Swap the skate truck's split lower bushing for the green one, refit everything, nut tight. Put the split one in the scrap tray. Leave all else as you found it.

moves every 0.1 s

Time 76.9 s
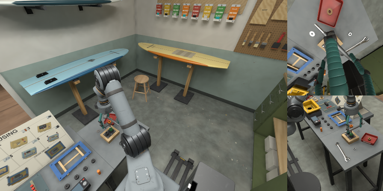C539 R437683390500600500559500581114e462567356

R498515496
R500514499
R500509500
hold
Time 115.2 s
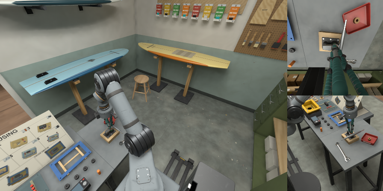C539 R436690388500600501490499599016e460571358

R501500500499560500500
R501500500500559500500
R501500500500559500500
R501500500500560500500
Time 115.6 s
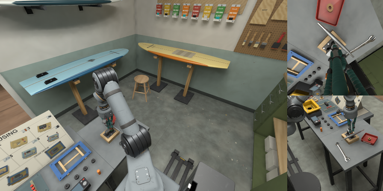C539 R436690388500600500571500571016e459571358

R501500500500560500500
R501500500499560500500
R501500500499559500500
R501500500500559500500
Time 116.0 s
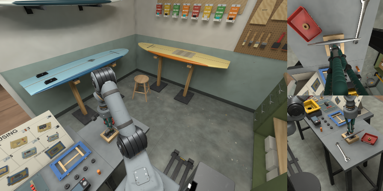C540 R436691388500600500599500489016e457570358

R501500500500559499500
R501500500500560499500
R501500500500560500500
R501500500500560500500
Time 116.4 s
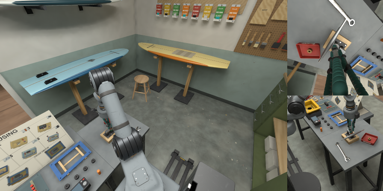C539 R436691388500600500553500415016e455570357

R501500500500559500500
R501500500500559499500e499500500
R501500500499560499500
R501500501499560500500
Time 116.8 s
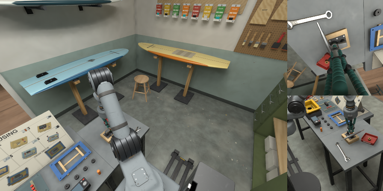C540 R436691388500600499467499406016e454570357

R501500501500560500500
R501500501500555499500
R501500501500535499500
hold
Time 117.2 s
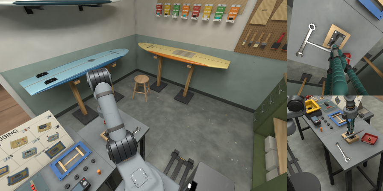C539 R436691388500600500417500444016e453570356

hold
hold
R501500501500499500510
R501500501500497500508
R501500501501494500500
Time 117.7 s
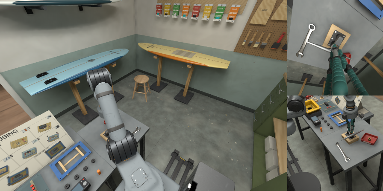C539 R437691388500600500418500443020e453570357

R499500500501490500500
R499500499500482500500
R499500499500472500500
R500500500500458500500
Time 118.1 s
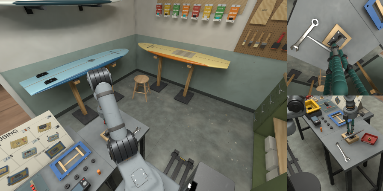C539 R436691388500600500436500423024e453570357

R500500500500447500500
R500500500500442500500
R500500500500440500500
R500500500500440500500
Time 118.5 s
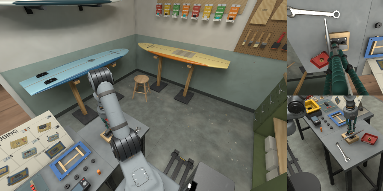C539 R436691388500600500514500401024e454570357

R500500500500440500500
R500500500500441501500
R500500500500441501500
R500500500500441500500
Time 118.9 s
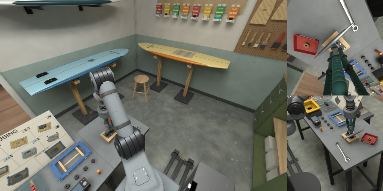C539 R436691388500600500586500449024e456570358

R500500500500440500500
R500500500500440500500
R500500500500441500500
R500500500500441500500
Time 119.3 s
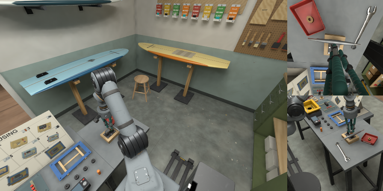C539 R436691388500600501593500535024e457570358

R500500500499440500500
R500500500499440500500
R500500500500441500500
R500500499500441500500
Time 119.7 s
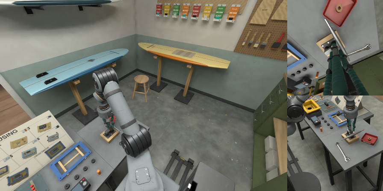C540 R436691388500600500531500595024e459571358

R500500500500440500500
R500500500500440500500
R500500500500441500500
R500500500500441500500
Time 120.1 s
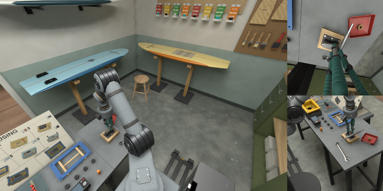C540 R436691388500600500445500584024e460572358

R500500500500444500500e508504499
R500500500500465500500
hold
hold
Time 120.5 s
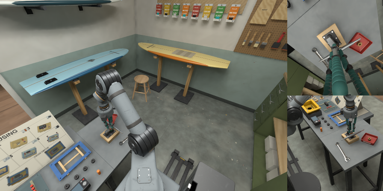C539 R436691388500600500410500544024e462573358

R499500500500500500500
hold
hold
R501500500500501500476
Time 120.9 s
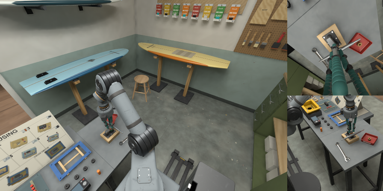C539 R436691388500600500410500544024e462573358

R500500500500503500500
R500500500500506500500
R500500500500509500500
R501500500500517500500
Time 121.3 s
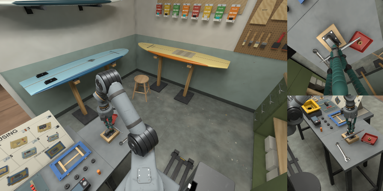C540 R436691388500600500414500551016e462573358

R501500500500527500500
R501500500500539500500
R501500500500547500500
R501500500499550500500
